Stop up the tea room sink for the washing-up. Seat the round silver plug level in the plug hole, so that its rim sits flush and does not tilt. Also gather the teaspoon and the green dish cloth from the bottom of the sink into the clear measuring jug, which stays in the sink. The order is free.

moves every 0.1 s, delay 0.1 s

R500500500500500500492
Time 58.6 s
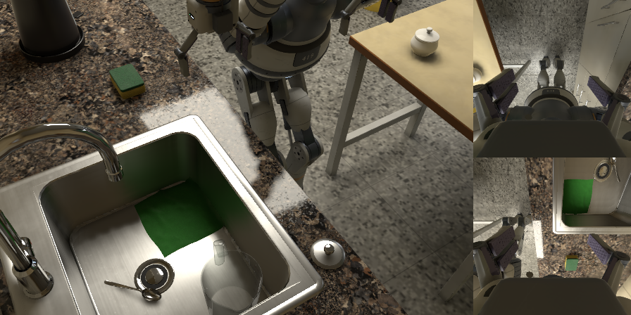C549 R489637437500600500414500449120e527609485 L576650491500600500414500449120e624615532

R496509496
R490523491500500500484
R484536485
R482542482500500500476e499509483
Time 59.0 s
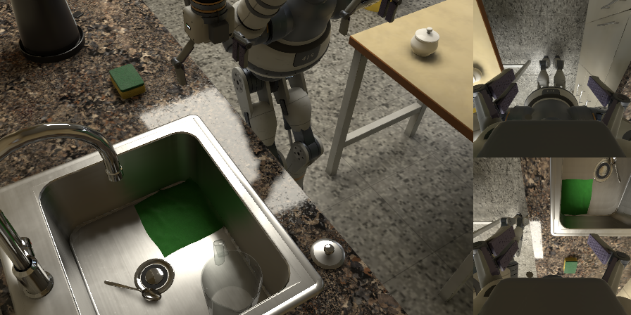C549 R485645434500600500414500449109e526610482 L576650491500600500414500449120e624615532

R481545482e501516476
R480547482500500500493e500519472
R479547482e497519474
R479546482499500501492
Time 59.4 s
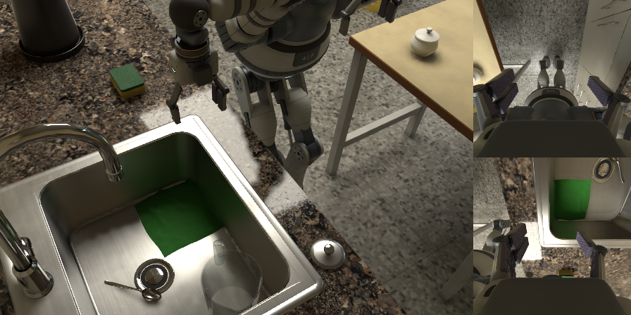C549 R477664426501600501414501449088e525617472 L576650491500600500414500449120e624615532

R479547482
R480547482499500501496
R480547482e487519477
R482548482e487521477
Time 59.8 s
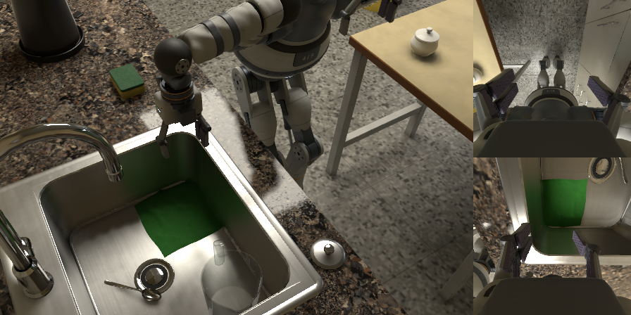C549 R469683419500600501414500449076e520623463 L576650491500600500414500449120e624615532

R484550483e487522478
R487550485499500500500e488522480
R489550487e490524482
R492550489e490523484
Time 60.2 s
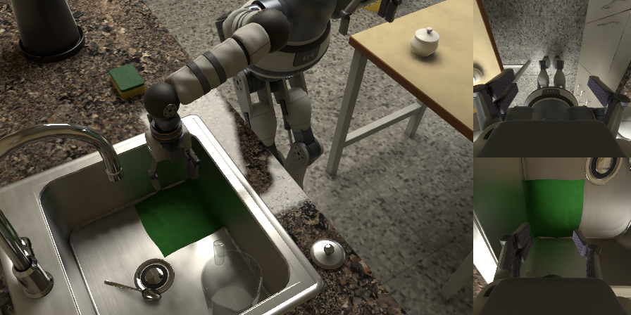C549 R463704413501600501414501449076e515633454 L576650491500600500414500449120e624615532

R495545492e493521487
R497534495e496516491
R499521498
hold
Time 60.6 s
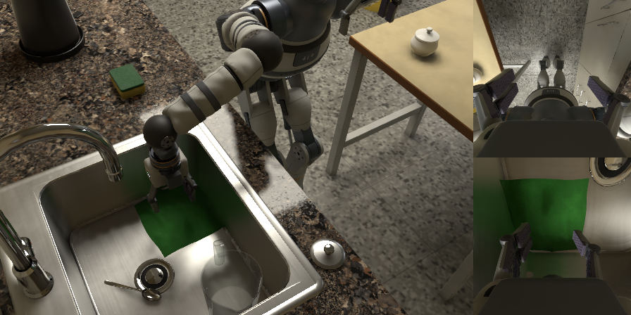C549 R462718411500600501414501449076e512640450 L576650491500600500414500449120e624615532

hold
hold
R500500500
R500504499
R502515497
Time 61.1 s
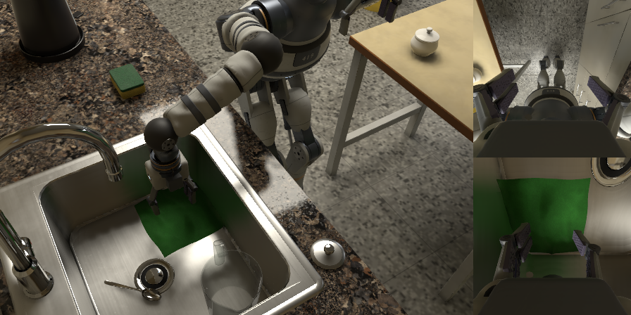C549 R462719411500600500414500449076e513640450 L576650491500600500414500449120e624615532

R502526496
R502529497
R501525499500500500486
R500514501
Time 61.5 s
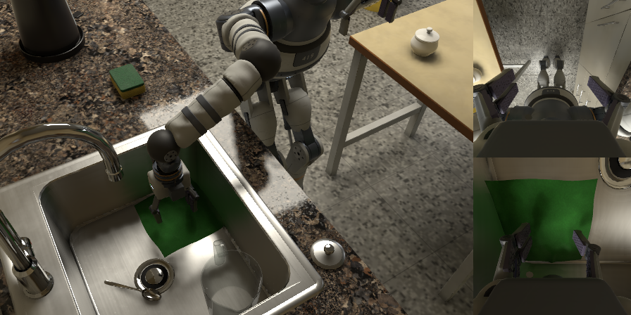C549 R463729409500600500414500449076e511645447 L576650491500600500414500449120e624615532

R499504501499500500472
R499499501
R499498501500500500465
R499499502e503502500
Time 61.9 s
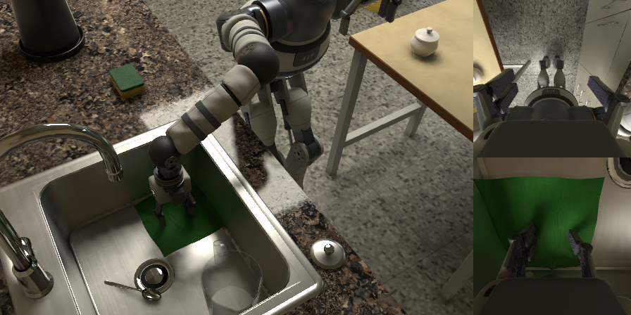C549 R462730410500600500414500449042e511645447 L576650491500600500414500449120e624615532

R499499502500500500490
R499499502500500500486
R500499501500500500490
R499500501500500500488
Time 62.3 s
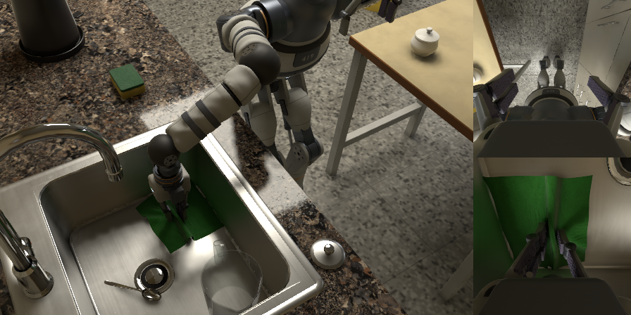C549 R462730410500600500414500449017e512645447 L576650491500600500414500449120e624615532

R499501501500500500493
R499502501
R500502501500500500495
R499502501
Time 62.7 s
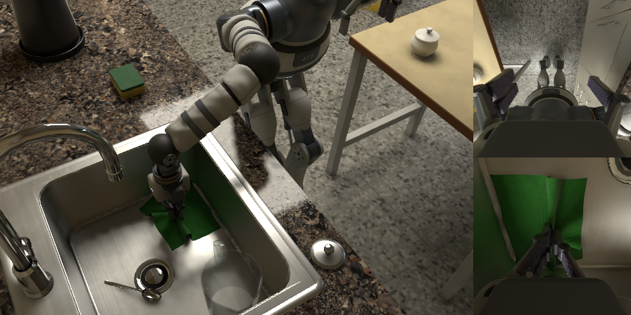C549 R462730411500600500414500449002e511645447 L576650491500600500414500449120e624615532

R499501501
hold
hold
R500499500
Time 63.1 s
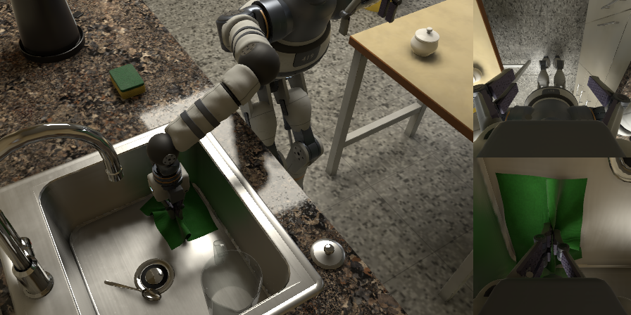C549 R461730411500600500414500449002e511645447 L576650491500600500414500449120e624615532

R501487499
R503472497499501500500
R507458491497502499500
R511452484495502498500e506480510
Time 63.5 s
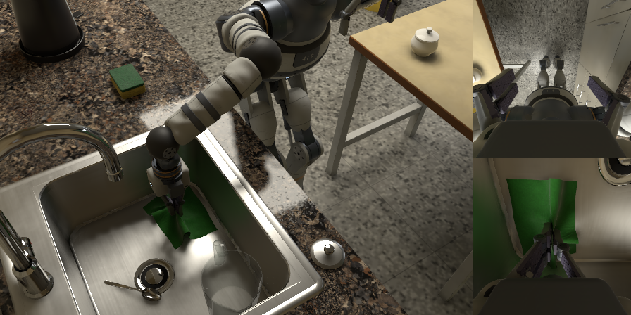C549 R463721410500600498413499450002e513640450 L576650491500600500414500449120e624615532

R517453475492503497500e507482510
R522458469490505496500e506485509
R525461464489506495500e504487509
R525462463488506495500e504489508
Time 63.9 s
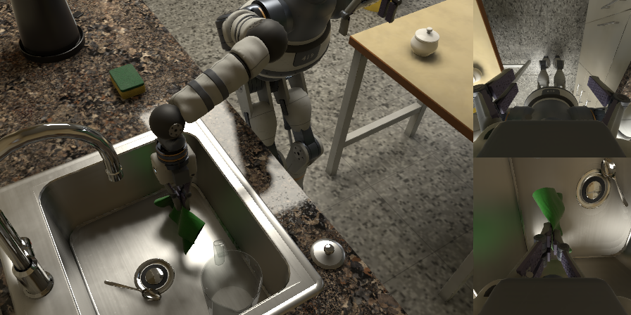C549 R471703398505599485410498456002e515633454 L576650491500600500414500449120e624615532

R524461464487507496500e505490507
R524460466487507496500
R524459467488508495500
R524459466488508495500
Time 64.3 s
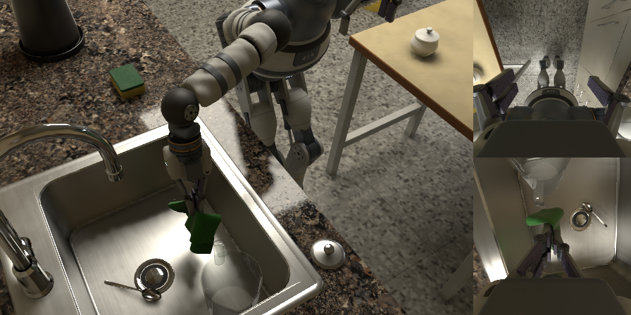C549 R481686384508595468406497466002e517629456 L576650491500600500414500449120e624615532

R526464463488508495500
R528471459488508495500e501506497
R530482455488507495500e500513492
R530491453488506496500e497516489
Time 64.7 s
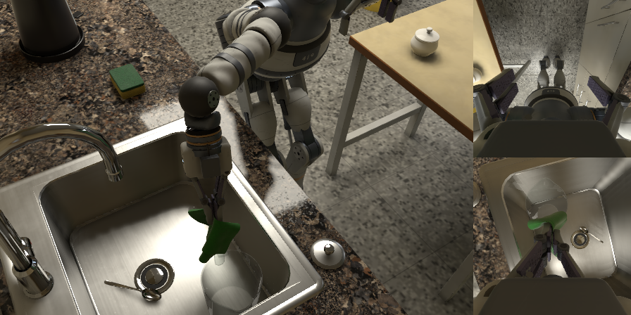C549 R492674368510588454403498477002e516631455 L576650491500600500414500449120e624615532

R526498458489504496500e496517489
R519504468492503497500
R510505482495502498500
hold
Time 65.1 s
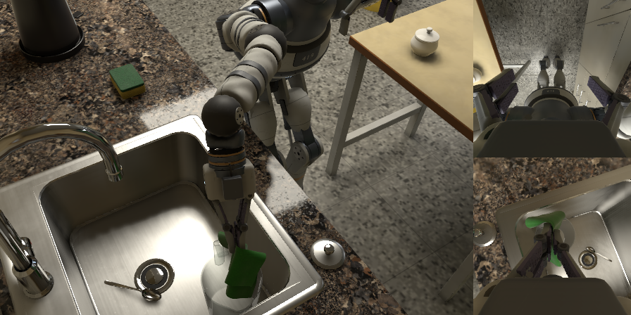C549 R501674355510582444402500482002e514637451 L576650491500600500414500449120e624615532

R500501499
hold
hold
hold
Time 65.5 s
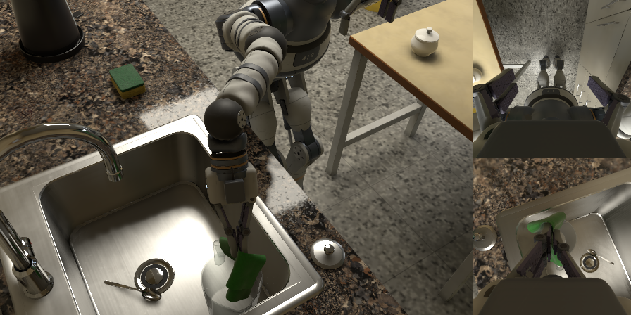C549 R501675355511582443402500482002e515637451 L576650491500600500414500449120e624615532

hold
hold
hold
hold
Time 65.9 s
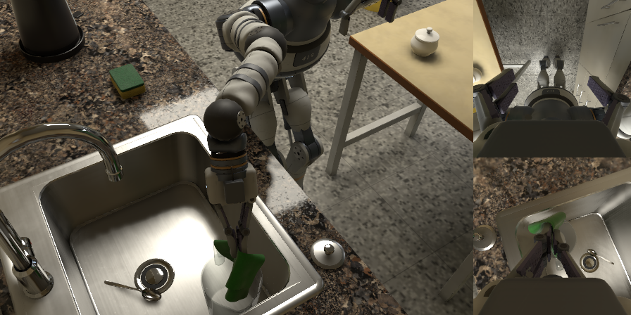C549 R501675355511582444402500482002e515637451 L576650491500600500414500449120e624615532

hold
hold
hold
hold
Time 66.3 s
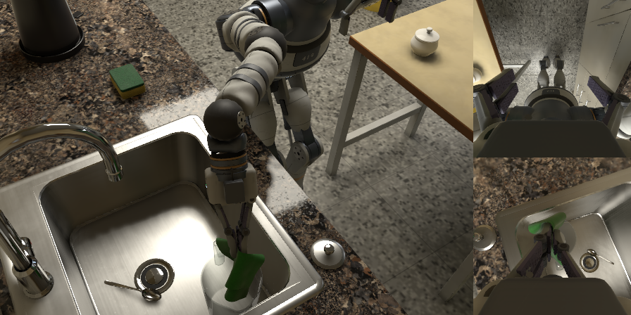C549 R501675355511582444402500482002e515637451 L576650491500600500414500449120e624615532

hold
hold
hold
hold
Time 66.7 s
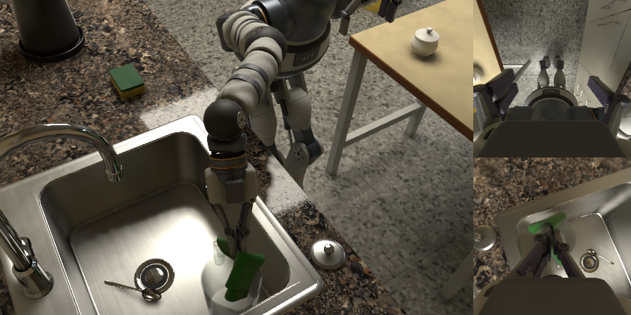C549 R501675355511582444402500482002e515637451 L576650491500600500414500449120e624615532

hold
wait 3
R498516498501500500500
R496532495503500500500
R494543493504500500500
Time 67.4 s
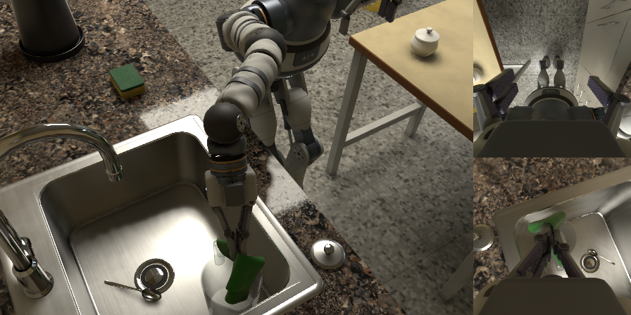C549 R500681354510583445402500482002e514640450 L576650491500600500414500449120e624615532

R495544493504500499500
R495544494503500499500
R495544494503500500500
R495541494503500500500
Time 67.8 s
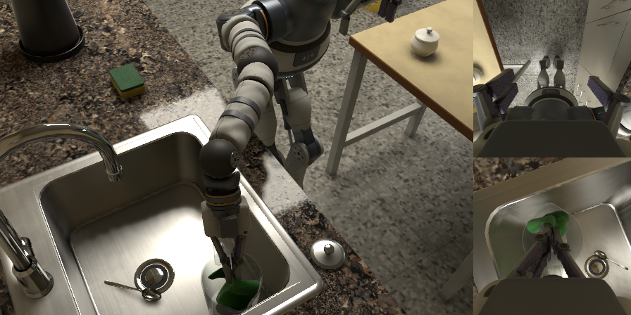C549 R498699351511586450402502482002e510650445 L576650491500600500414500449120e624615532

R495536495503500500524
R497522497
hold
hold
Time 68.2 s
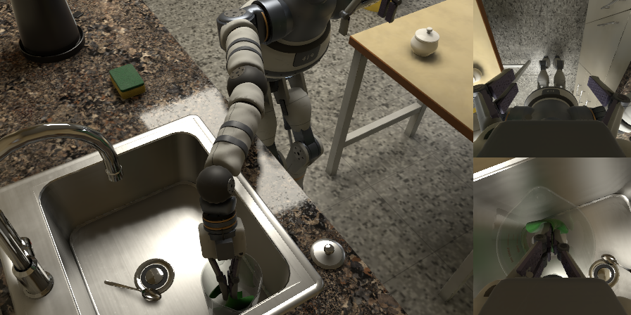C549 R497709350511587452402502482006e505657443 L576650491500600500414500449120e624615532

hold
hold
hold
hold
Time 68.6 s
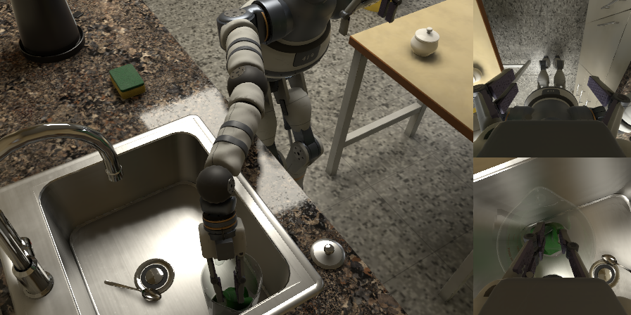C549 R497709350511587452402502482026e506657443 L576650491500600500414500449120e624615532

hold
hold
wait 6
R501487502500501499500
R501473505500503499500e508486502
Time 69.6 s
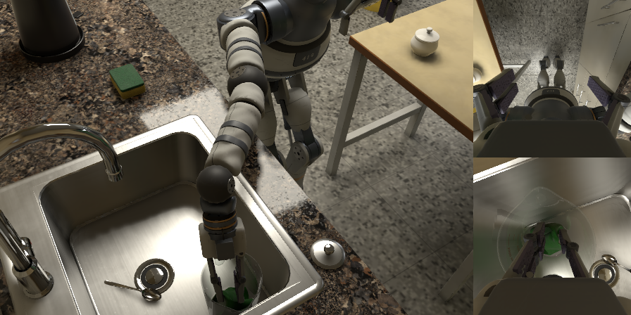C549 R497708350511587452402502482026e506656444 L576650491500600500414500449120e624615532

R498458508500508497500
R493454510501515495500
R484459511501525491500
R476469512500532489500
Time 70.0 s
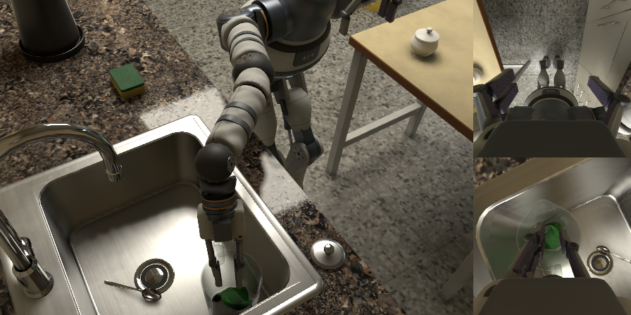C549 R495692353509587451400508497026e509646447 L576650491500600500414500449120e624615532

R470482513500535487500
R465491513500536487500
R461501515501536487500e501496502
R459507517501534487500e498500499
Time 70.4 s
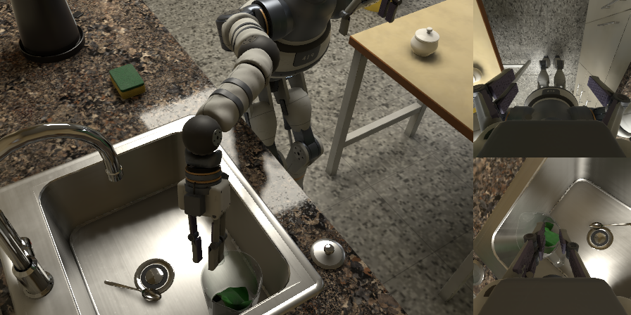C549 R482685358500586449414526544026e511641449 L576650491500600500414500449120e624615532

R460516517502533487500e494504497
R462522514503533486500e488509495
R466527511503534486500e486513493
R469530511503535487500e489517493
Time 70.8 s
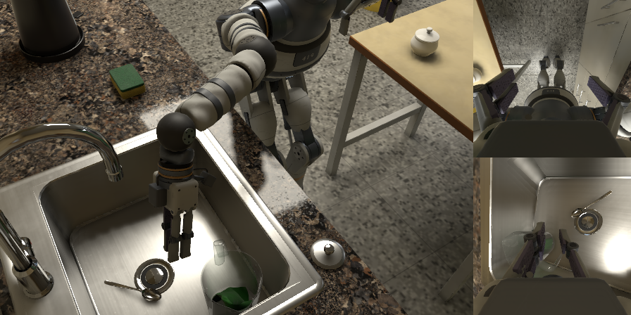C549 R466692365494588453449538578026e507644447 L576649491500600500414500449120e624615532

R471527511501535487500
R471523512500535488500
R470524511499534489500
R473527508499531491500
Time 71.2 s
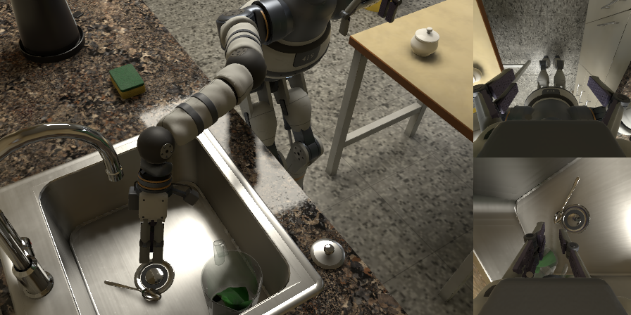C549 R454703369488591459499541591026e503649445 L576650491500600500414500449120e624615532

R480528502499522494500
R488524497500511497500
R495514496
hold
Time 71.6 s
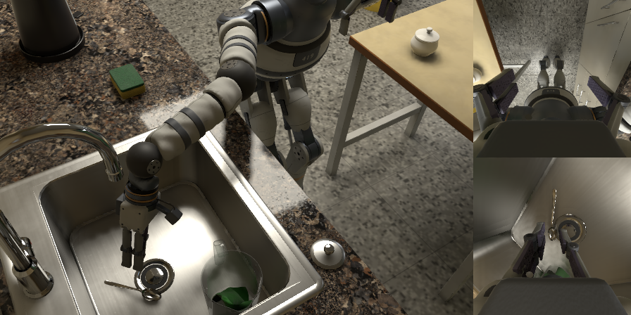C549 R447713369485591463527540588026e498655443 L576650491500600500414500449120e624615532

hold
hold
hold
R498510496
